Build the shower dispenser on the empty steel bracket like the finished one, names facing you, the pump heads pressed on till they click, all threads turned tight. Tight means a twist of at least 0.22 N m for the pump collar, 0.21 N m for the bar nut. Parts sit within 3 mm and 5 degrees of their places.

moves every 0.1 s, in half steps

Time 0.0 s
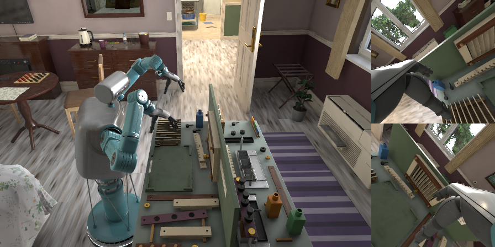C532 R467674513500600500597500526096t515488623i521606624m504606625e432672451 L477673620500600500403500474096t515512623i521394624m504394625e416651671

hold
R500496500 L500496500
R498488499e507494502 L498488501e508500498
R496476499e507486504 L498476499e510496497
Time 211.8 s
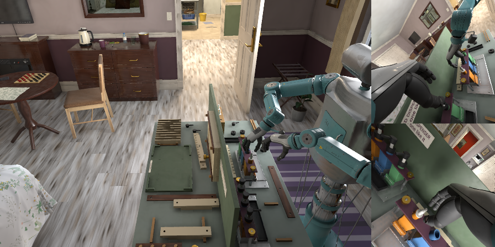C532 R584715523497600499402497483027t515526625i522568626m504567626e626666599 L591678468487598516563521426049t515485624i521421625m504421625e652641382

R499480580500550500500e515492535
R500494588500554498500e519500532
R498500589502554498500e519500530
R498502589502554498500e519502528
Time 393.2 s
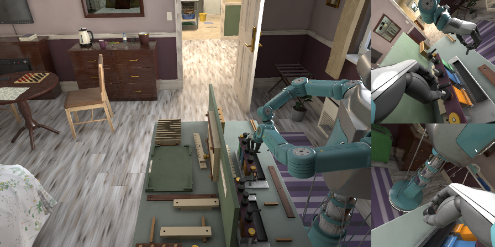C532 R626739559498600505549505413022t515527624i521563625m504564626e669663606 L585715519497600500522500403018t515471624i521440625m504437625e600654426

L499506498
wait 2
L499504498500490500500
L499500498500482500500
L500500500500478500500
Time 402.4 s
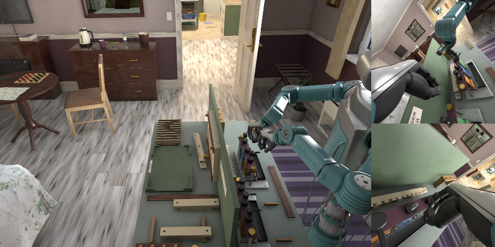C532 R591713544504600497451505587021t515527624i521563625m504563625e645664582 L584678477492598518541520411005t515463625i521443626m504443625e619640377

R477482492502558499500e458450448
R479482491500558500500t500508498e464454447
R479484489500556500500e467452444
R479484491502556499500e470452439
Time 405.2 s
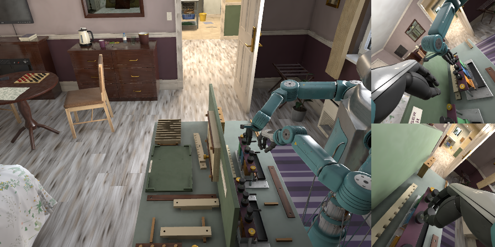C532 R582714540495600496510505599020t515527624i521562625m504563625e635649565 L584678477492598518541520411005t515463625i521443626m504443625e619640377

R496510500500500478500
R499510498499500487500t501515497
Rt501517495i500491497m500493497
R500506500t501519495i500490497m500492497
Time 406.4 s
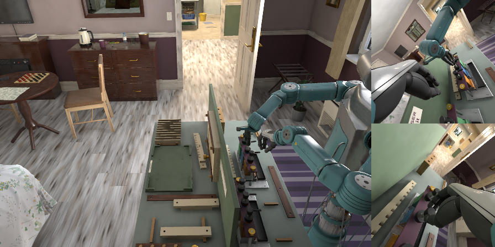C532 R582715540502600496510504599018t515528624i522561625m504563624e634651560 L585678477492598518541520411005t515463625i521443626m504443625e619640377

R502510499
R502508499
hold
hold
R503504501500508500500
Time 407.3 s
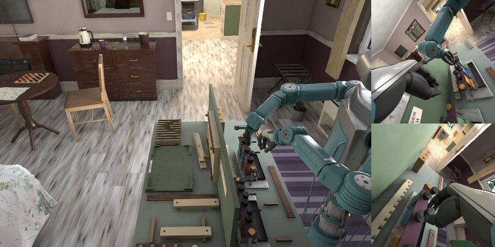C532 R582715540501600496521504598019t515528624i522561625m505563625e633651558 L584678477492598518541520411005t515463625i521443626m504443625e619640377

hold
R500504500500502500500
Rt505530489m500487495
hold
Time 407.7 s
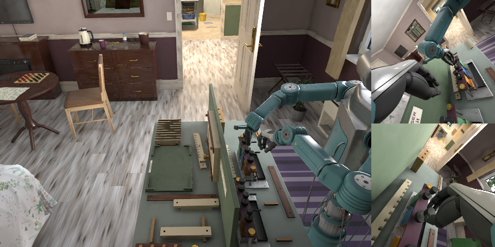C532 R582715540501600496524504597018t515528624i522561625m504563625e633651558 L584678477492598518541520411005t515463625i521443626m504443625e619640377

Rt503523492i498487495m500490496
Rt500508498i499495499m501497499
Rt499500500i500501500m501501500
Rt499499500m501502500
Rt499499500i501502500m500502500
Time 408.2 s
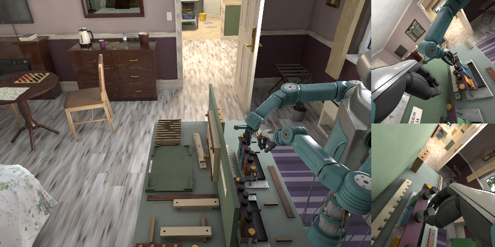C532 R582715540501600496524504597022t515526624i522563625m505564625e633651558 L584678477492598518541520411005t515463625i521443626m504443625e619640377

Rt500498500i500502500m500502500
R500502500t500496500i500506500m500505500
Ri499506500
Rt500499500
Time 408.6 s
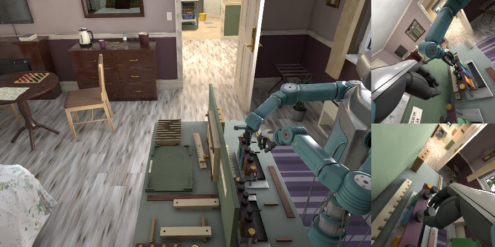C532 R582716540501600496524504597030t515523624i522568625m505569625e633651558 L584678477492598518541520411005t515463625i521443626m504443625e619640377

Ri499502500m499501500
hold
R500498500
R500496500
R500488500
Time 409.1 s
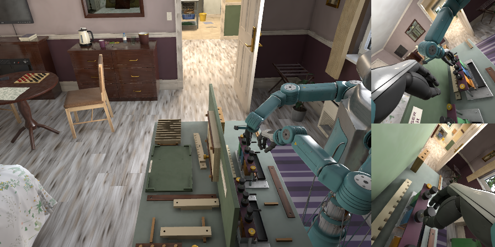C532 R582715540501600496524504597031t515523624i521569625m504570625e633651558 L584678477492598518541520411005t515463625i521443626m504443625e619640377

R500482500
R500482500
R500486500
R501492502
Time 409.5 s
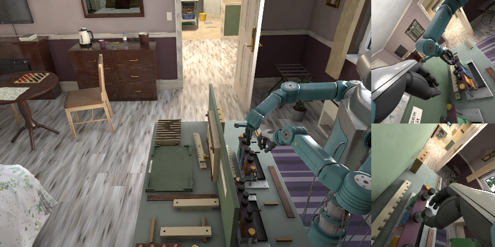C532 R582712540501600496524504597031t515523624i521569625m504570625e633649559 L584678477492598518541520411005t515463625i521443626m504443625e619640377

hold
hold
hold
R499500498t500506500i500495500m500495500
R499500496503500501500t500512500i500490500m500489500
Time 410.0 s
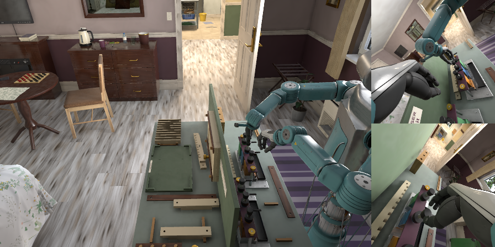C532 R582711540501600496524504597030t515524624i521569625m504569625e633649559 L584678477492598518541520411005t515463625i521443626m504443625e619640377

R499500498504500500500t500512500i500489500m500489500
R501500497504500500500t501505499i499497500m500499500
Rt502518494i499489496m501495498
R501502497503500501500t500502500i500497500m500497500
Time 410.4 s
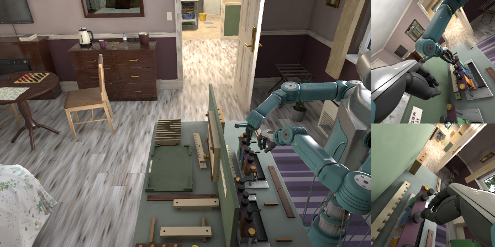C532 R582711540500600499524501597002t516541622i521556624m504560624e633649558 L584678477492598518541520411005t515463625i521443626m504443625e619640377

R499508498t501512496i500491497m500494498
R499514498t503521489i499485493m500491496
R499516498t500497501i500502501m500501501
R501520497t501503500i500497500m500500501
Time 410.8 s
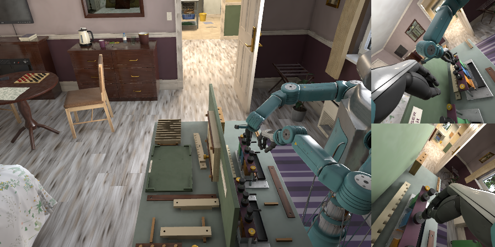C532 R582713540500600500524500597000t515544621i521554623m504554623e633650557 L584678477492598518541520411005t515463625i521443626m504443625e619640377

R502524495t502511496i500491497m500498500
R502528495t503516493i499488495m500496499
R500530496t502513494i499491496m500497499
R500528496t502508497i499493498m500499500
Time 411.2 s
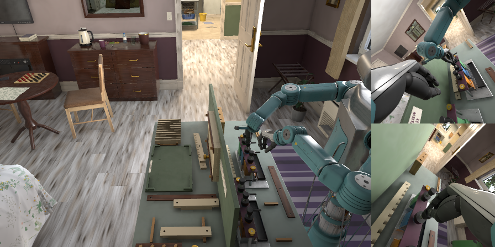C532 R582714540499600501524500597000t514546621i521553623m504552623e633651556 L585678477492598518541520411005t515463625i521443626m504443625e619640377

Rt502504499i500495499m500501501
Rt502502500i500497500
R502520495t502500500i500498500m500502501
R500514496t501498501i500500501m500502502
R501510497t501497501i500501500m500503501
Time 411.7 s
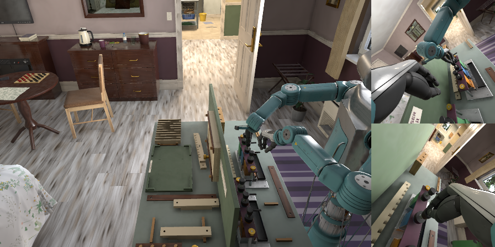C532 R582714540500600501524500597000t515544622i521553624m504553623e633651556 L585678477492598518541520411005t515463625i521443626m504443625e619640377

R502506499t501497501i500501500m500503501
R502506499t501497501i500501500
Rt501496501i500501500m500502501
Rt501498501m500501501
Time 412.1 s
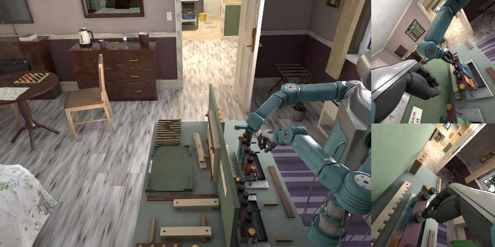C532 R582713540500600500524500597000t515543622i521554624m504555624e633651557 L584678477492598518541520411005t515463625i521443626m504443625e619640377

Rt501499501
R501502502t501500500i500499500
R498490511t500494501i500504501m500505501
R495476530t500485502i500513502m500513502
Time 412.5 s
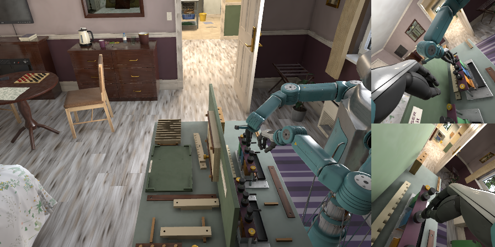C532 R582713540500600500524500597000t515541623i521555624m504556625e633650557 L584678477492598518541520411005t515463625i521443626m504443625e619640377

R494468560t500479502i500519501m500518501
R499470586t500482501i500516500e514472563
R530472587e525460585
R564476571e538446597
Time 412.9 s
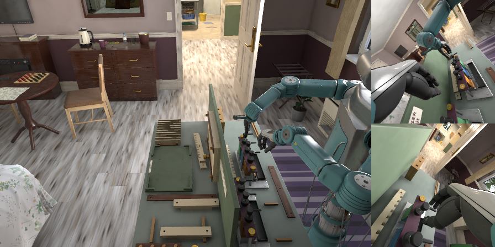C532 R584706556500600500524500597037t515521625i521573625m504573626e636644571 L584678477492598518541520411005t515463625i521443626m504443625e619640377

R591478550e543436588
R599482534e545428571
R587488524e537440550
R567490519e531466535
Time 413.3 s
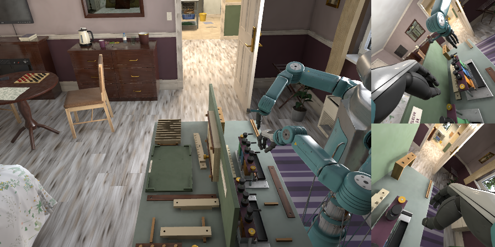C532 R601703564499600500523501597040t515519625i521574625m504574626e645631586 L584678477492598518541520411005t515463625i521443626m504443625e619640377

R543494511
R526498507
R514498503
R507498502
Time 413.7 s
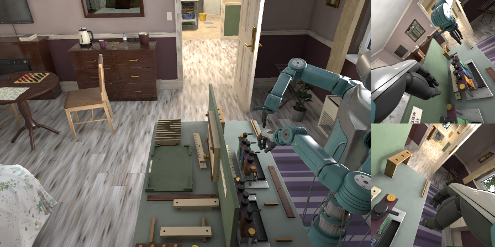C532 R609702566500600499523501597040t515519625i521574625m504574626e649629591 L584678477492598518541520411005t515463625i521443626m504443625e619640377

hold
hold
hold
Lt500505500i500495500m500495501
Lt500511500i500489500m500490501
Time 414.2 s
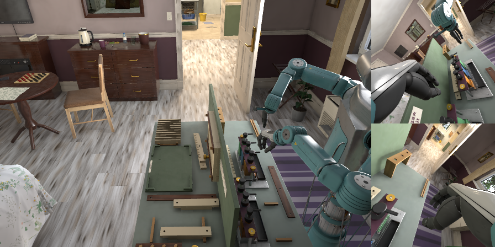C532 R610701566500600499524500597040t515519625i521574625m504574626e649629591 L584678477492598518541520411009t515465625i521441626m504441625e619640377

Lt500516500i500485500m500485500
Lt500514500i500486500m500487500
hold
Lm500496500
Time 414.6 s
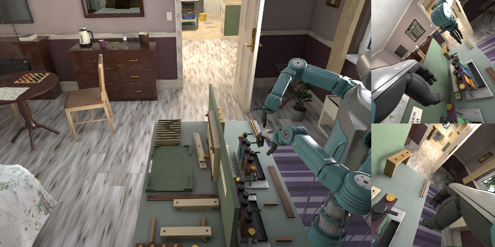C532 R610701566500600499524500597040t515519625i521574625m504574626e649629591 L584678477492598518541520411038t515479625i521427626m504427626e619640377

hold
hold
hold
hold
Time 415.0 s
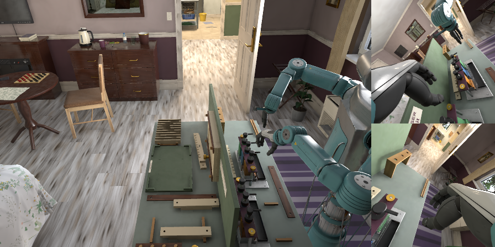C532 R610701566500600499524500597040t515519625i521574625m504574626e649629591 L584678477492598518541520411040t514481625i521425626m504426626e619640377

hold
hold
hold
hold
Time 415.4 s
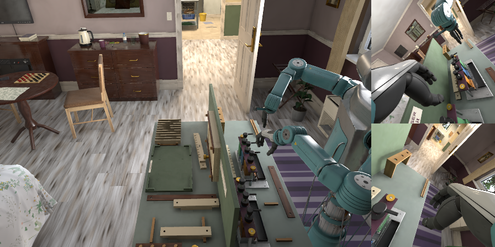C532 R610701566500600499524500597040t515519625i521574625m504574626e649629591 L584678477492598518541520411040t514481625i521425626m504426626e619640377

done
